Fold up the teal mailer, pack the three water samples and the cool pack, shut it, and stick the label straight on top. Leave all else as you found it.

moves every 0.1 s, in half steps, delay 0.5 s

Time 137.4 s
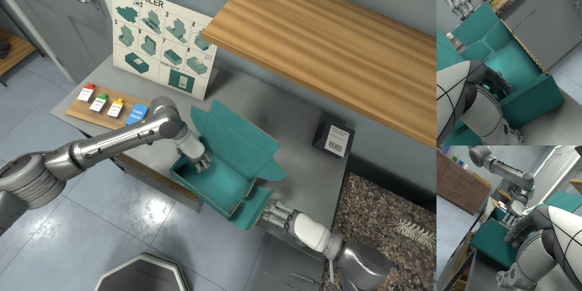C566 R561660260463589527429454553051t513518634i525584636m507586636r489584631e594593157 L498681311500600500418500557061t512488634i525411635m507410635r489410631e408629278

R451510534493500489500m500498500
R453520531493500489500
R463528526493500489500
R472534518492500488500i500502500
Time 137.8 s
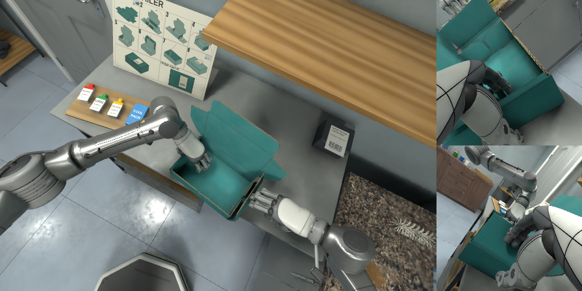C566 R552656267466591525427458554051t513518634i525584636m507586636r489584631e594592163 L498681311500600500418500557061t512488634i525411636m507410635r489410631e408629278

R483536512490500487500
R492536504490500487500i500503500e489488538 Li500495500e510500498
R496534502487500484500i500501500
R495532503487500481500
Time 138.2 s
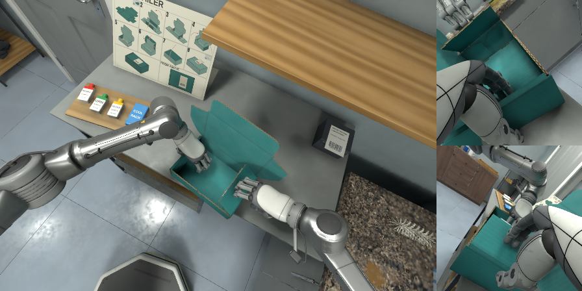C566 R541659275474595520424467557048t513518634i525581636m506584636r489584631e592591174 L498681311500600500418500557062t512488634i525410636m507410635r489410631e408629278

R496520502490500487500i500499500 Lm499496501
R497508500497500495500
Li500497500
hold
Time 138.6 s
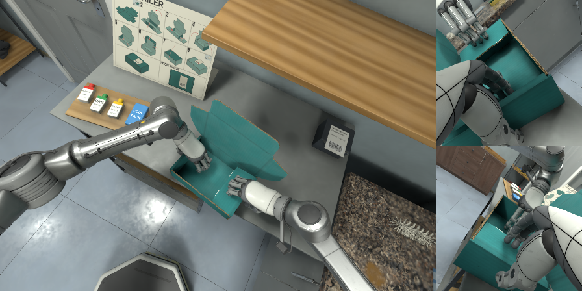C566 R538667277483598513422479558049t513518634i525584636m506583635r489584631e590590182 L498681311501600500418500557062t512488634i525410636m507410635r489410631e408629278

R500502500498500499500t500501500r500499500
R492510504492500488500t501505500r500495500
R486522507484500479500t501508500r500492500 Li500497500
R489526507482500475500t501506500 Li500497500
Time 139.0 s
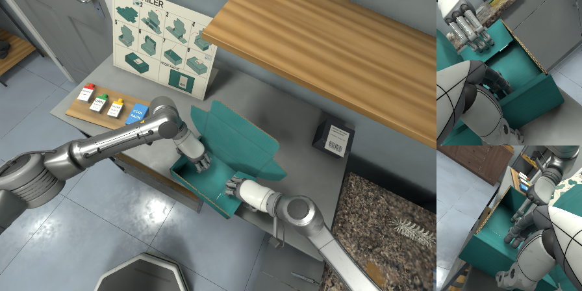C566 R538671277490599507420488559050t513518634i525584636m506584635r489584631e588586188 L498681311501600500418500557063t512488634i525409635m506410635r489410631e408629278

R499524502482500475500t500504499i500495499m500497499r500499500
R504520495482500475500t500503499r500499500 Li500498500m500497502
R505518494484500476500t500504499i500494499m500496499
R505512497487500484500t500503500i500496500m500497500 Li501499500
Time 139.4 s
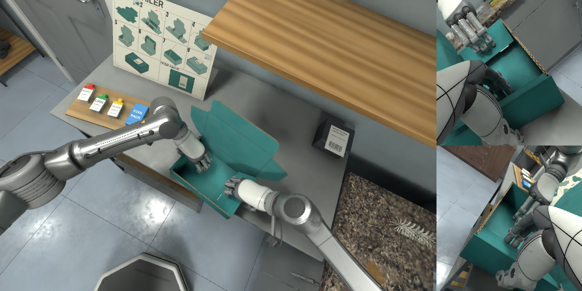C566 R537672278495600504420494560047t514521634i525584636m506585636r489581631e587585190 L498681311500600500418500557062t512488634i525410635m506410635r489410631e408629278

R504508498t500503500
R503504497t500502500i500497500m500498500
Rt500502500m500498500
Rt499502500 Li500499501
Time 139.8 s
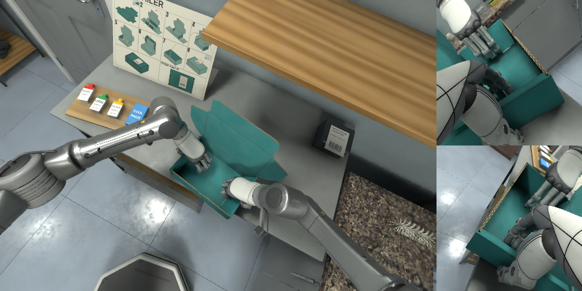C566 R538677277513599490421517559039t515526633i525580635m506582635r489578631e580576203 L498681311500600500418500558062t512488634i525409635m506410635r489410631e408629278

Rt499501500i500496500m500498500
Rt499501500
R500500500t499500500 L498500499500500500500
Rt499500500
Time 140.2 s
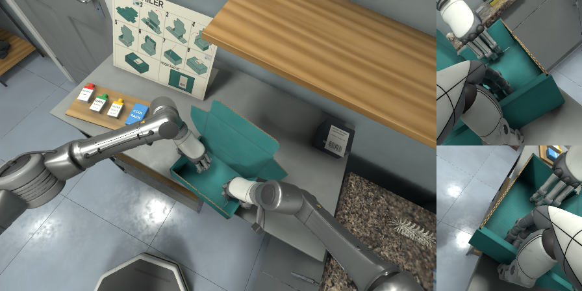C566 R539678277518597486422522558033t515529633i525578635m506580635r489577631e577573207 L498681311501600500418500557062t512488634i525410635m507410635r489410631e408629278

Rt500502500i499496500m500497500 Li500501500
hold
Rt500503500m500497500 Lm499499501
Rt500505499i500495499m500497500 Li500501499m500499500
R501498496505500507500t500506499i500494499r500499500 L498508499502500504500
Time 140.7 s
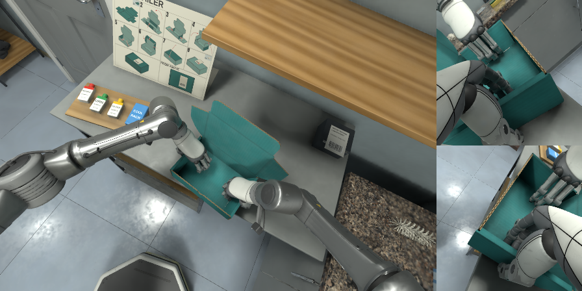C566 R539679277518597486422523558030t515530633i525576635m506578635r489577631e577573207 L498681311502600499418502557063t512488634i525409636m507408636r489410631e408629278

R504498493510500513500t500508498i500493499m500496499 L497518497503500505500m500501500
R505498491513500516500t500509498m500496499 L497518497503500505500
R505500491514500517500t500509497i499491498m500495498r500499500
R506500492513500519500t500508498i499490498m500494499 Li500499501
R506498492513500519500t500508497i499489497m500494498r500499500
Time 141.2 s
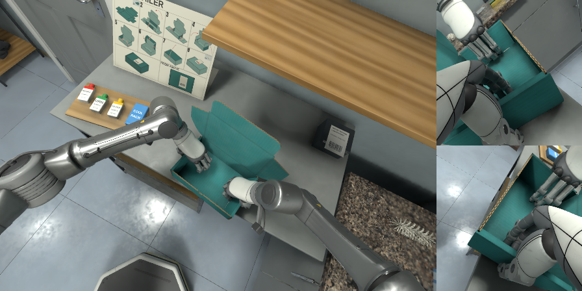C566 R539679277518597486422522558028t515531634i524575635m506576635r489577631e577573207 L498681311501600500418501558063t512488634i525410636m506408636r489410631e408629278

R506498492514500517500t499508498i499488497m500493498r500499500
R508498491513500516500t499509498i499487497m500492498r500498500 Li500498501
R508498494508500512500t499509497i499486496 Lm500502502
Rt499510497m500492497r500498500 Lm500503501
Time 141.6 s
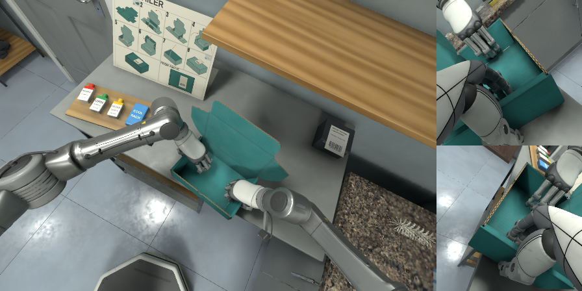C566 R539678276507600495420509560024t516535633i525575636m506575635r489576631e583580199 L498681311501600501418500558061t512488634i525411635m506409635r489410631e408629278

R500500500502500501500t499511497i498485496m499491497r500498500
Rt499511496r500497499 Lm500504501
R501498498t499514495i498484495m499490496 Li500501500m500505501
Rt499515495i499483495
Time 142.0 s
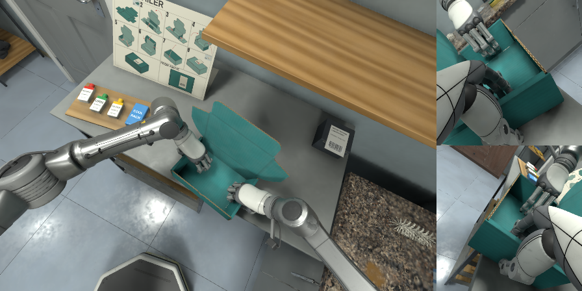C566 R540678275496600504420494560022t516537632i525574636m507575636r489575631e588588189 L498681311501600500418501558062t512488634i525411635m507408635r489410631e408629278

Rt499516495r500498500 Lm500506501
Rt499516494m500492497 L492518501i500500499
R500498500502500501500t499517494i498484495m500492498r500498500 Lm499506500
R500498500505500507500t499517494i498484495r500498500
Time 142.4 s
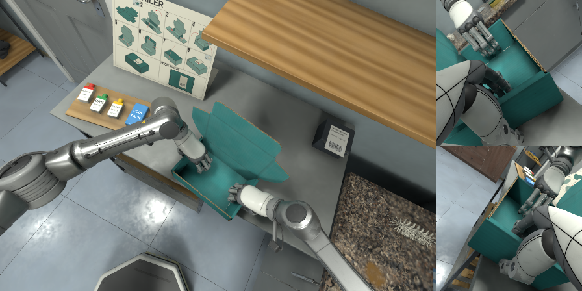C566 R540678275492599506420490559020t516537632i525573636m506574636r489573631e589590187 L498681311501600500418501558063t512488634i525409636m506408636r489410631e409629278

R500498500510500513500t499518493i498484494m500492497r500498500 L490518502504498508500
R501498498512500517500t499520492i498484494m500492497r500498500 Lm500506501
R498498499513500516500t499521491i498484494r500497500
R497498500508500509500t499521491m500494498 Lm500507501
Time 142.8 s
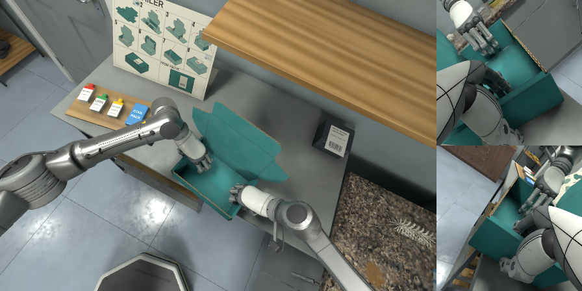C566 R541678274492599506420490559014t517540632i525570635m506570634r489571631e589590187 L499681311501600500419501558062t512488634i525410636m507409635r489410631e409629278

Rt499521491i497486495m500495498r500497499 Li500499501
Rt499522490i497485494m500494498r500497499 Lm500505502
Rt499523490i497484494m500493498 Lm500503502
Rt499524490 Lm500501502
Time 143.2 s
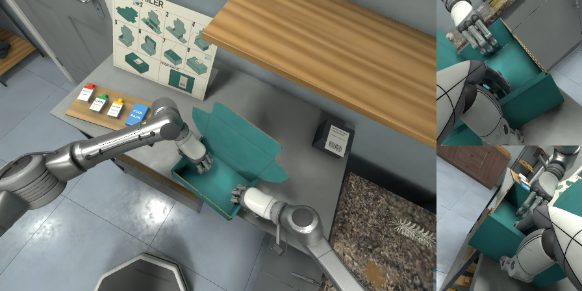C566 R541678274484598512421480558007t517542632i525565634m506566633r489569631e590596182 L499681310501600501418500558062t512488634i525411635m506409635r489410631e408629278

Rt499524489i498483493m499493497 Lm500500502
Rt498524489i498482493m499492497 Li500498501m500499502
Rt498524489 Lm500498502
Rt498524489 Lm500497502
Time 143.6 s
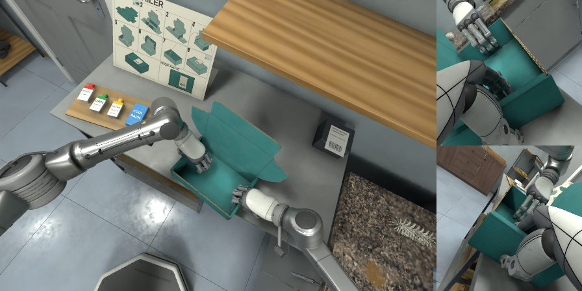C566 R541678275480597515422475558004t518543631i524563634m507564633r489566630e591599180 L498681311500600501418500557059t512488634i525411635m506414635r489410631e408629278

Rt498525489r500498500 Lm500496501
Rt498525489 Li501498500m500496501
Rt497525489r500497499 Lm500495501
Rt497525488 Lm500495501
Rt497525488r500497499 Lm500494501
R497500500t497525488
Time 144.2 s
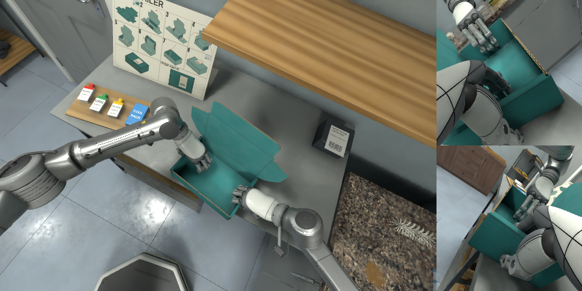C566 R541678274480597515422475557004t518543632i524563635m506564634r489565630e591599180 L498681311500600500418500557060t512488634i525411636m506414635r489410631e408629278

R494500501t496525488 Li500499500m500493501
Rt496525488
Rt496525489 Lm500493502
Rt496525489r500497499 Lm500492502
Rt495525488
R497500503t495525488i498483493 L497516500m500491502
R499500507502498501500t495525488 L497512500502498504500
R504500514502496501500t495525488 L499510504502494504500i500500501
R509502523500492500500t495525488i497484493 L501508508503492505500m500491502
R514502533500490500500t494525488 L503508513502490504500
R520502542500486500500t494525488 L506510515503486503500
R521500543500486500500t494525489 L506510515503484503500i499500500m499492502
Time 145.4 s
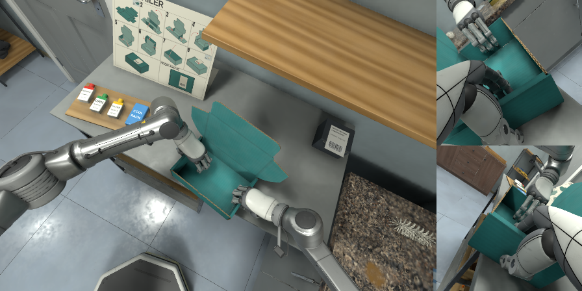C566 R541678275480597515422475558004t517543632i525563635m506563634r489565630e591599180 L498681311500600500418500557061t512488634i525410635m507412635r489410631e409629278

R518500538500488500500t494525489r500497499 L504510514500486503500i499500500
R514500533501490498500t493525489 L504510511500488503500
R511502527501492498500t493525488 L504510508503490503500i499500500
R506502518500494500500t493525488 L501510506m500493502
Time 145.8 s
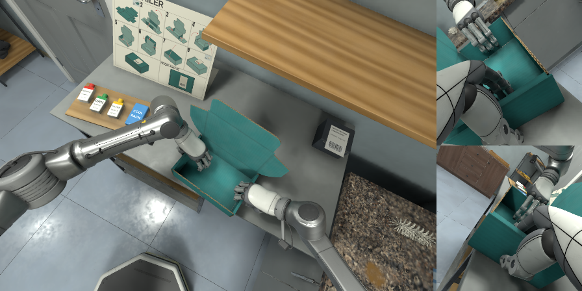C566 R543678279478597514419474553004t517543632i525562635m506563634r489564630e589601184 L498681313499600500415499553062t512488634i526410636m507410635r489410631e409628278

R501500508t493525488
Rt492524489 L498510499500498503500m500494501
Rt492524489 Li499501499
Rt492524489
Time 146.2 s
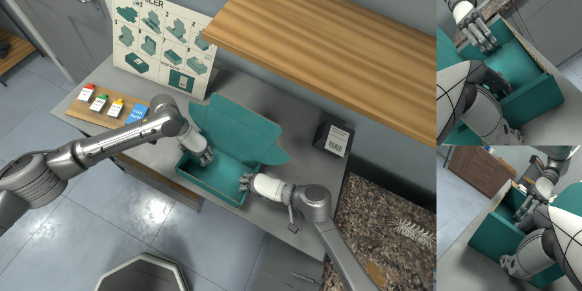C566 R548678287477597512415474545004t517543632i525562635m506563634r489564630e586603193 L500681316499600500410499544062t512488634i525410636m506409636r489410631e410628278

Rt491520491i498486494m500494498 L494496501t501497500i500502500m500502500r500504500
Rt491518493i498487495m500495498 L487468503t501493500i501505500m500507500r500507500
Rt492516493i498489495m500496498r500498499 L485440503t502490500i501508500m500512499r500510500
Rt492514494i498489496 L484422500t502489500i500510500m500512500r500510500
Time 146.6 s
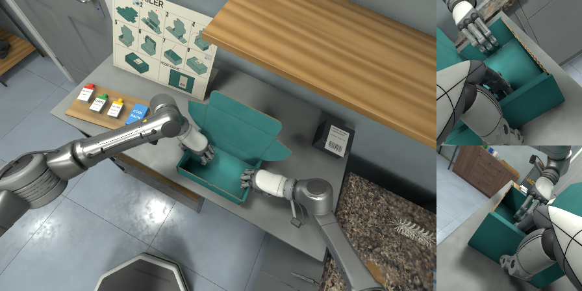C566 R549678289477597511413474543004t517543632i525563635m506563634r489564630e584604196 L500681317499600501409499542062t512488634i525410636m507410636r489410631e409628278

Rt492514494i499490496m500497498 L492418488500496500500t502490500i500511500m500511500r500511500
Rt493513495m500497499 L503416471500488497500t501491500i500511500m500506500r500504500
R497502497500500497500t493513495 L511432455499476492500t500497499i500502499m500501499r500504500e465498507
R497502497498500493500t493512496i498491497 L520458441499462486500t500502500i500499500m500501500r500501500
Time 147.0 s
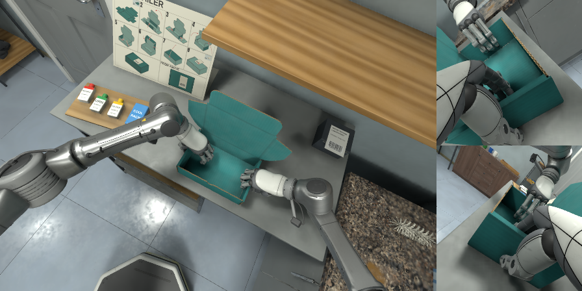C566 R549678289477597511413474543004t517543632i525563635m507563634r489564630e584604196 L499678317498600501409498541057t513485634i524412635m506411636r489413631e408628279

R496502499496500492500t493512496 L524480434498456483500t500500501i500502500m500504500r500503500
R496504499496500492500t493512496 L526492431498454483500t500498500i500501500m500500501
R496504499496500492500t493512496r500499499 L528498432498454483500t501488497i500506499m500502499
R497506497496500492500t493512496 L532498433500454482500t500498500i500501500m500502500
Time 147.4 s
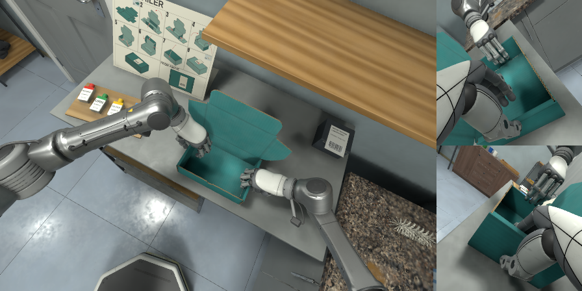C566 R549678289477597511413474543005t517543632i525563635m507564634r489565630e585604196 L499661315499600502407499537031t515473634i525426635m506426635r489426631e403623282

R497506497495500491500t493512495 L535500436501454483500t500497499m500502499
R496508499495500491500t493512496 L540502439501454483500t500493498i499503499m500503499
Rt493512496 L543504445503454484500t500501500i500499500m500499500
R498506499498500496500t493512496r501500500 L548506449505452488500t500497500i500502500m500501500
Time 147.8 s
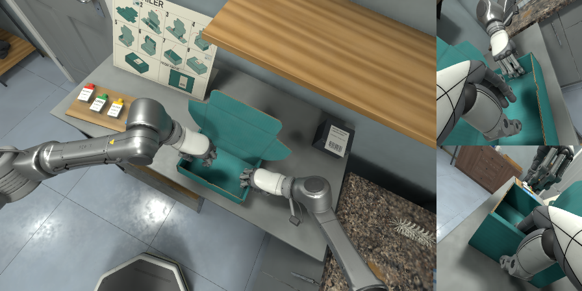C566 R549678289482598509412479543005t517542632i525563635m507564634r489565630e584602197 L504655302509600503401509507028t515472635i525428635m506428635r489428631e394630280

Rt493512495 L554508454506452489500t500494499i500504500m500502500e571530458
Rt493512495 L559510458508452491500t500490498i500506499e572502476
Rt493512495 L559512463509452489500t499507502i500498501m500499501e579494474
Rt493512496r499500500 L561512467510452491500e591504456
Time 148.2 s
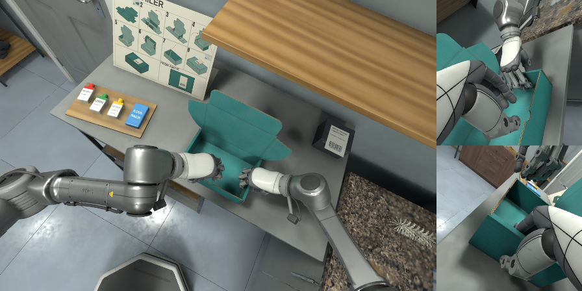C566 R549678289488599506411486544005t517542632i524563635m507564634r489565630e584599199 L512654289520598508406521473019t516465633i524430635m506430634r489428631e397645272

Rt493512496 L553514471508456494500e588502454
Rt493512496i499491497r499501501 L541516479507462495500e570488469
Rt493512496 L529522490505468497500t500501500e552478484
Rt493512496 L517530501504470498500e542476490
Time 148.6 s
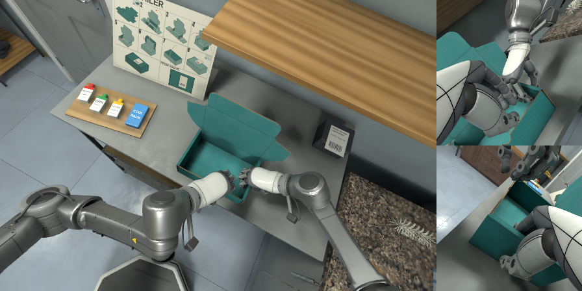C566 R549678289489599506411488544005t517543632i524563635m507564634r490565630e583598200 L523655279524595519424530443010t517459632i524434634m506431634r489428631e412651263

R497508497t493512495r500499500 L509524505504476498500e531480494
Rt493512495 L503510503e515490497
Rt493512495 L499502502500498500500e506496499
Rt493512496r500499500
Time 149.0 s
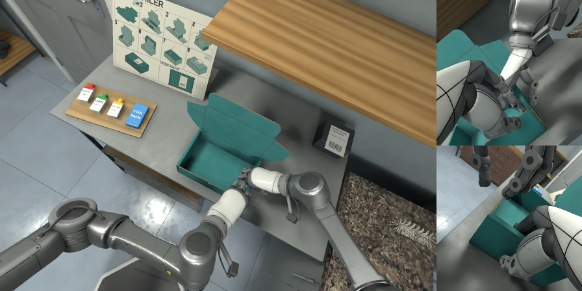C566 R549678289489599506411488544005t517543633i525563635m507564634r489565630e583598200 L535658274521593531448538423023t515469635i524430636m506430635r489428631e429651255

Rt493512496
Rt493512496
Rt493512495r500499500
Rt493512495 L500504500e502494504
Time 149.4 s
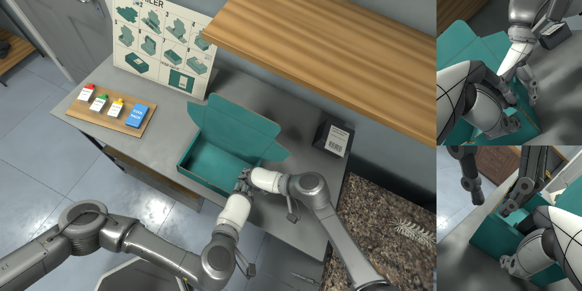C566 R549678289489599506411488544005t517543632i525563635m507564634r489565631e583598200 L538663275517592537462540417023t515469634i524430636m506430635r489428631e435647254

Rt493512495 L499508502e500490510
Rt493512496r500499500 L497510503e498488512
Rt493512496 L499510502e498488512
Rt493512496r500498500 L499514502e500488510
Rt493512495 L499520502i501499500e498490509
Rt493512495r500498499 L497524503e498492509
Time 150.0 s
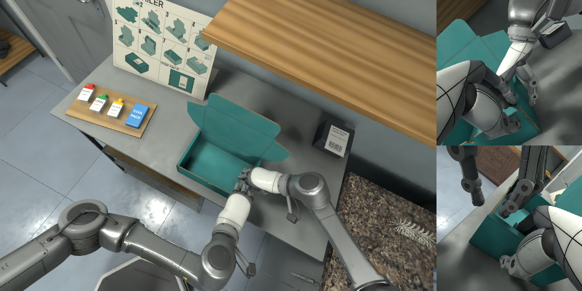C566 R549678289489599506411488544005t517543632i525563635m507564634r489565631e583598200 L538664275517592536462540417023t515469634i524430636m506430635r489428631e435647254

Rt493512495r500497499 L499528504e498492509
Rt493512496 L499532504e499492507
Rt493513496r500498499 L498536506i500502501e499494504
R498506499t493513496 Li500503501
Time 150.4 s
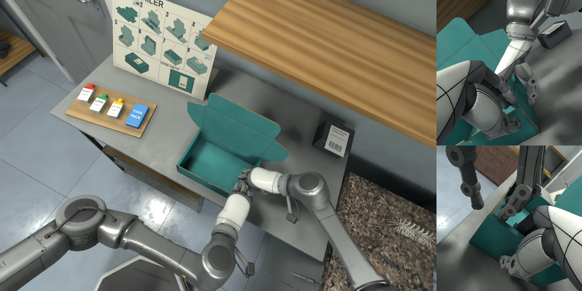C566 R549678289489599506411488544005t517542633i525563635m507564634r489564631e583598200 L538665275517591537462541417023t515469634i524429635m506430635r489428631e434644257

Rt493513495 Li500505501
Rt493513495
Rt493513495 Li500506500
Rt493513495 Li500507500
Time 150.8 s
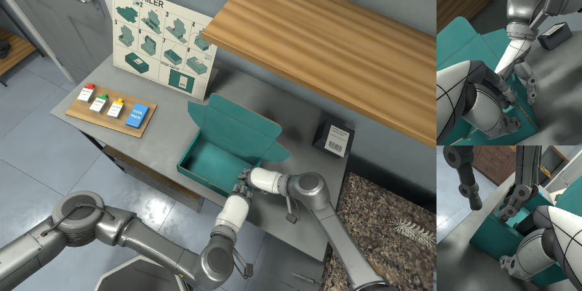C566 R549679289490599506411488544005t517542632i525563635m507563634r489564631e583599200 L538665274519590538462543418025t515469634i525427635m506430635r489428631e434641259

Rt495509497i499494498m500498499r500499500 L500530510t500502500i500505500m500498500r500498500
R498502499t498503499i500498499m500499500 L498514506t499506500i500501500m500494500r500495500
R498500499t500499500i500501500m500501500r500501500 L494496501t499509500i499496500m500491500r500492500
L486472491t498511500i499491500m500489500r500490500
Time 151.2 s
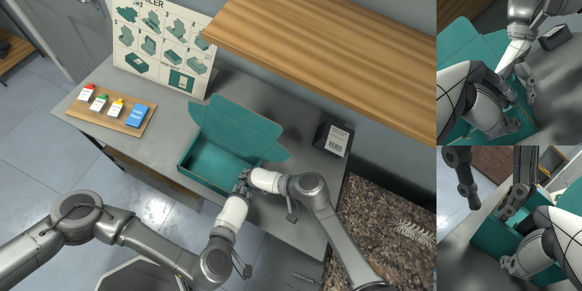C566 R549679289490599506411488544005t517542633i525563635m507564634r488564631e583599200 L538666274520590539463544418025t515469634i525426636m506430635r489428631e434641260

R497492497t500499500i500501500m500501500r500501500 L473450483496502505500t498510500i499486500m500490500r500490500e496482515
R494468495t500499500m500501500r500501500 L453438482497506503500i500491500e477480528
R493444496t500497500i500503500m500503500r500504500 L435440490499510504500e457484537
R494430498t498491500i500507500m500507500r500507500 L418454508496518507500e429488545
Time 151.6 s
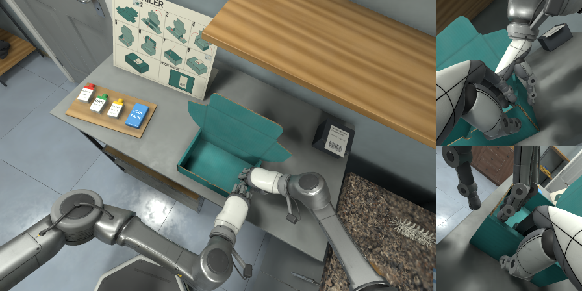C566 R549679289489599506411488544005t517542633i525563635m507564635r488564631e583599200 L537665274519590538463543418028t515471634i525427636m506427635r489426631e434641260

R497424497500502500500t498487501i500510500m500510500r500510500 L407468524495524509500e403488552
R503422487500508500500 L401476535494528511500e383486551
R514422470499518502500 L396480538494530511500e372480545
R529436443497532500500t499497500 L396484538494530511500e366476537
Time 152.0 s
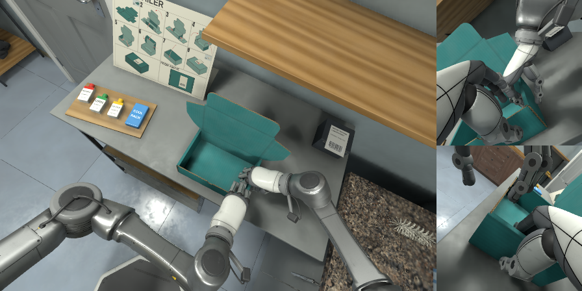C566 R549677289489599506411488544009t517540633i525565635m507565635r488565631e584597199 L532657272517592536460540418052t513483634i524414636m507415635r489414631e431638263

R540454421498542499500 L396488538494532511500e360470527
R546462413498548499500 L396494538494532511500e358464517
R546470413497548500500 L396498541492532509500
R543476416497548500500 L396502544492532509500
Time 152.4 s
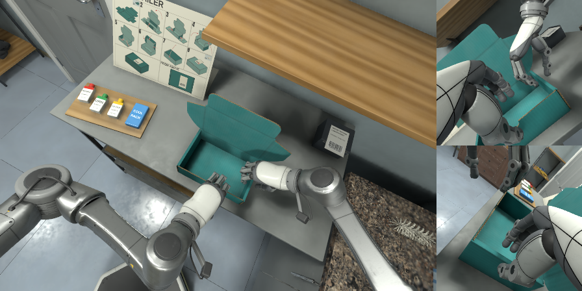C566 R549663289490599506412488545027t515530633i525573635m507574635r488574631e585587195 L516650275518593531447536423054t513484634i525414636m507414635r489414631e411636274

R542480418498548499500 L396506544492532509500
R545482418498548499500 L396510541494530511500
R540486424498544499500 L397512539494530511500
R523492454497526500500 L399514541492532509500
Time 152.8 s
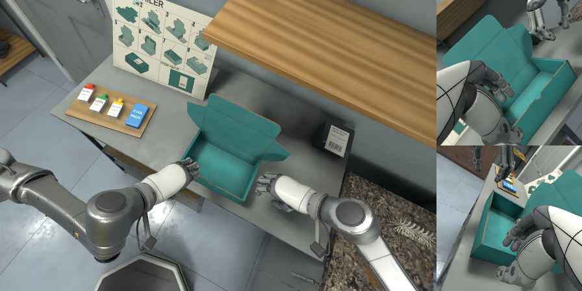C566 R556650276492599508426489567034t515526634i525576635m507576635r488576631e591574173 L494648284517596523428528437054t513484634i525414636m506414635r489414631e381629280

R507498485 L399518541492532509500
L398524545492530509500
R497500503 L400524545494530511500
L400522542494530511500
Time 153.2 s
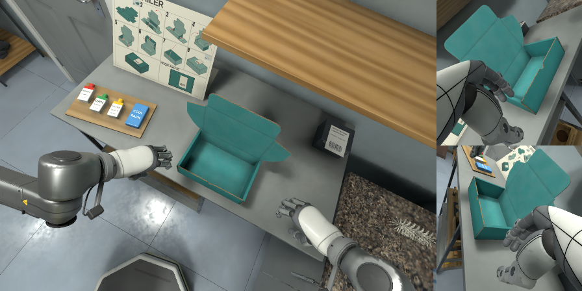C566 R567645255497600509460490591034t514525634i525576635m507576635r488576631e590567149 L470650294513598515411518457054t513484634i525414636m506414635r489414631e353619278

L400520539494530511500
L401522538494530511500
L411520535494528511500
L447512521495516506500
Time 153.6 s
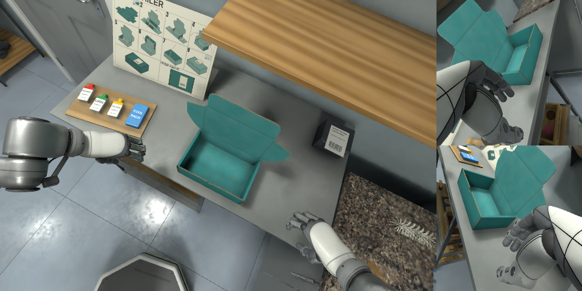C566 R571644249497600508471491595034t514525634i525576635m507576635r488576631e589565142 L448654303508599507403509479054t513484634i525414636m506414635r489414631e334604272

hold
hold
hold
hold
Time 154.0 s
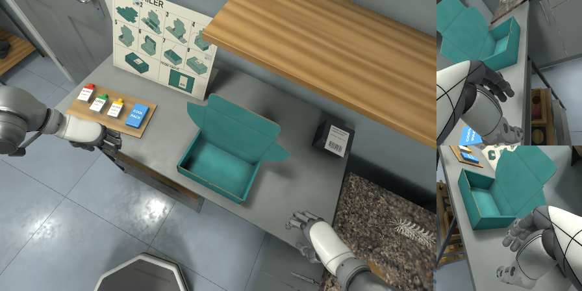C566 R571644249497600508471491595034t514525634i525576635m507576635r488576631e589565142 L427659312502600503400502501054t513484634i525414636m506414635r489414631e327596268

hold
R498496496 L497500500
hold
hold
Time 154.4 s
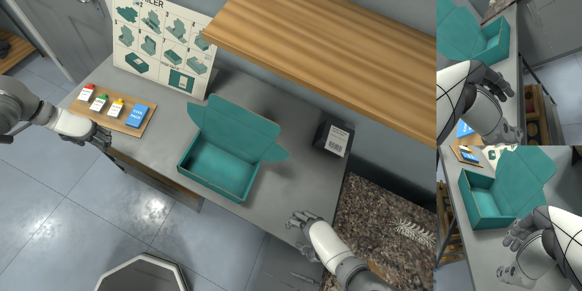C566 R570644250497600508471491595034t514525634i525576635m507576635r488576631e589565143 L420661315500600500400500508054t513484634i525414636m506414635r489414631e326596267

hold
B503503498
B510511494
B519522487
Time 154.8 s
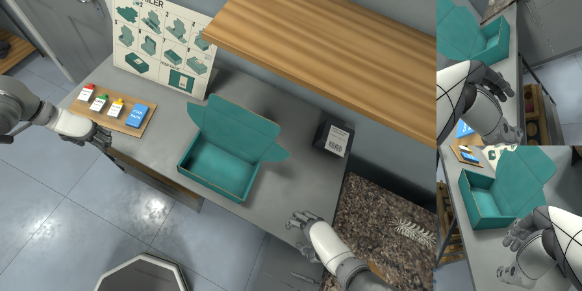C566 R571644249497600508471491595034t514525634i525576635m507576635r488576631e589565142 L420661315499600500400499508054t513484634i525414636m506414635r489414631e327596267

L493504505 B528531481
B535538478
B539542475
B540544474
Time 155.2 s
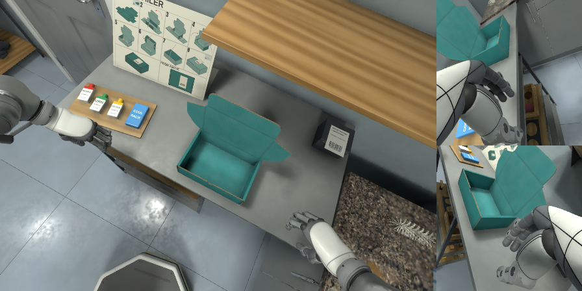C566 R571644249497600508471491595034t514525634i525576635m507576635r488576631e589565142 L420661315499600500400499508054t513484634i525414636m506414635r489414631e327596268

B539543475
B535538477
B528531481
B520522487
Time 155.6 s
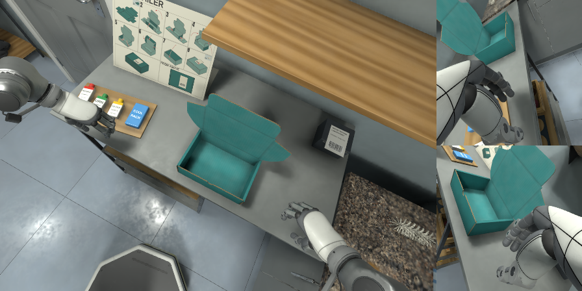C566 R567644257498600508476491597034t514525634i525576635m507576635r488576631e580565150 L420661330499600500401499513054t513484634i525414636m506414635r489414631e324597288

B511512493
hold
hold
hold
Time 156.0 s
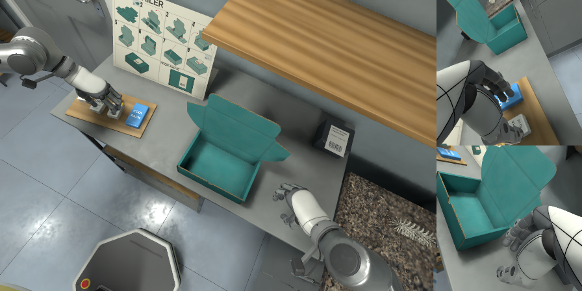C566 R562644269499600508483492598034t514525634i525576635m507576635r488576631e567565160 L421661353499600500402499521054t513484634i525414636m506414635r489414631e323596318

hold
R498500506
hold
hold
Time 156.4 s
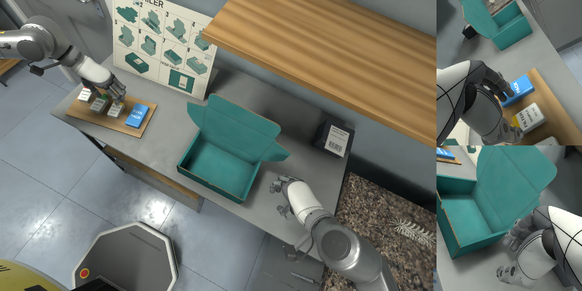C566 R561644273499600508486492599034t514525634i525576635m507576635r488576631e563565163 L422661360499600500403499523054t513484634i525414636m506414635r489414631e323596328

hold
hold
L498504499
L500532500500498500500
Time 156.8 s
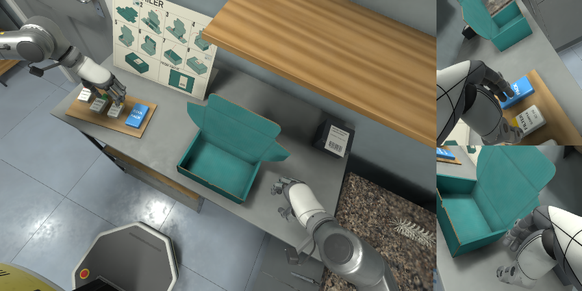C566 R562644272499600508486491599034t514525634i525576635m507576635r488576631e563565164 L423661360499600500403499523054t513484634i525414636m506414635r489414631e323596328

L501558498498496499500
L501562498
L500554500501498498500
L498546499
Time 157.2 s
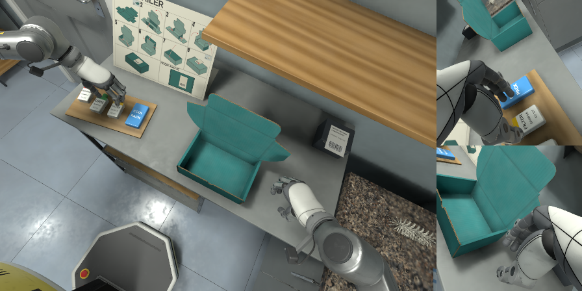C566 R561644272499600508486491599034t514525634i525576635m507576635r488576631e563565164 L423661360499600500403499523054t513484634i525414636m506414635r489414631e323596328

L497540497
L498522499
hold
hold
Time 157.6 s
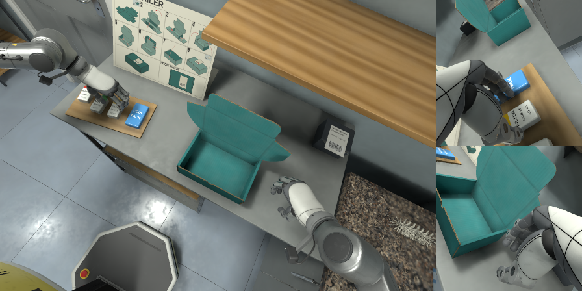C566 R562644272499600508486491599034t514525634i525576635m507576635r488576631e563565164 L423671360499600499402500522054t513484634i525414636m506414635r489414631e324602328

Lt501495500i500502500m500502500r500501500
Lt501492500i500505500m500505500r500505500
hold
Li500506500m500505500r500505500
